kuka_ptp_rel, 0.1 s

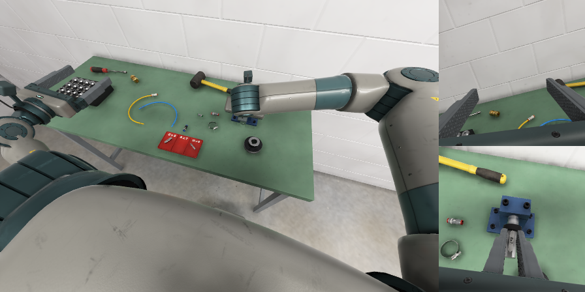R joints 87 8 -98 118 -132 96 107, 569 71 958, 61 4 -79, 6 -100 0, 18. L joints -12 25 73 136 -105 69 -24, 399 603 1118, 99 9 -7, 8 -99 -13, 128. Torso joints 713. Camera 117 25 1422, 48 17 -86, 34 -94 0

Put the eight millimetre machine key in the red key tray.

R: GRIP(2.6)
